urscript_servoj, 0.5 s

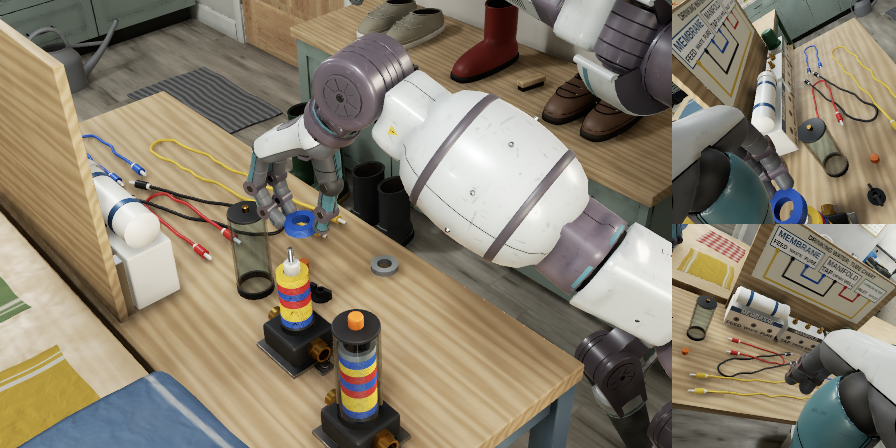R joints 149 86 -60 131 -83 108 -127, 451 -401 344, 0 0 -100, 99 -16 0, 119, tips 21 -14 152, 30 130 154, 6 130 155. L joints 126 27 -65 88 89 -79 1, 797 -42 232, 0 1 -100, -50 86 1, 35, tips 21 -29 153, 30 -84 155, 6 -84 155. Torso joints 316. Camera 1127 786 859, -34 -74 -59, -89 45 -5
servoj([2.6055, 1.5029, -1.0516, 2.2907, -1.4474, 1.8848, -2.2246]) # right
rq_move(0) # right
set_thumb([0.021, -0.014, 0.152]) # right
set_index([0.030, 0.130, 0.154]) # right
set_middle([0.006, 0.130, 0.155]) # right
servoj([2.1955, 0.4700, -1.1402, 1.5303, 1.5611, -1.3734, 0.0192]) # left
rq_move(180) # left
set_thumb([0.021, -0.029, 0.153]) # left
set_index([0.030, -0.084, 0.155]) # left
set_middle([0.006, -0.084, 0.155]) # left
set_torso([0.316])

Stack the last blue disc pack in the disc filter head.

servoj([2.6050, 1.5046, -1.0518, 2.2898, -1.4468, 1.8828, -2.2259]) # right
servoj([2.2122, 0.4314, -1.1437, 1.4671, 1.5534, -1.3711, -0.0047]) # left
rq_move(212) # left
set_thumb([0.022, -0.036, 0.152]) # left
set_index([0.030, -0.079, 0.154]) # left
set_middle([0.006, -0.081, 0.153]) # left
